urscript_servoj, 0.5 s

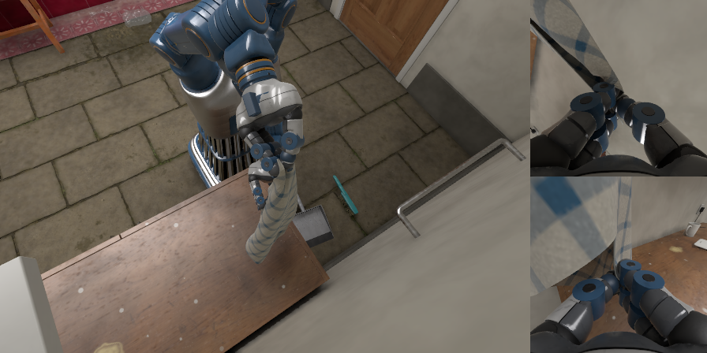R joints -21 48 -8 118 57 -78 66, 566 -186 976, 77 -60 -21, -62 -79 0, 0, tips 0 -6 116, 17 7 119, -17 8 120. L joints -64 48 -32 59 140 -35 97, 604 -201 1305, 91 -17 -37, 39 65 66, 0, tips 0 4 115, 18 -8 120, -18 -9 120. Torso joints 144. Camera 742 -346 1675, -31 26 -91, 52 85 7
servoj([-0.3651, 0.8386, -0.1362, 2.0654, 0.9925, -1.3584, 1.1538]) # right
rq_move(255) # right
set_thumb([0.000, -0.006, 0.116]) # right
set_index([0.017, 0.007, 0.119]) # right
set_middle([-0.017, 0.008, 0.120]) # right
servoj([-1.1165, 0.8356, -0.5646, 1.0287, 2.4493, -0.6138, 1.7016]) # left
rq_move(255) # left
set_thumb([0.000, 0.004, 0.115]) # left
set_index([0.018, -0.008, 0.120]) # left
set_middle([-0.018, -0.009, 0.120]) # left
set_torso([0.144])

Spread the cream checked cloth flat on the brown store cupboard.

servoj([-0.2784, 0.6872, -0.2457, 2.1720, 0.6729, -1.2276, 1.1010]) # right
set_thumb([0.000, 0.005, 0.109]) # right
set_index([0.015, 0.001, 0.116]) # right
set_middle([-0.015, 0.000, 0.115]) # right
servoj([-1.0648, 0.7809, -0.4977, 1.1023, 2.3779, -0.4988, 1.4822]) # left
set_thumb([0.000, -0.004, 0.110]) # left
set_index([0.016, -0.002, 0.116]) # left
set_middle([-0.016, -0.001, 0.116]) # left
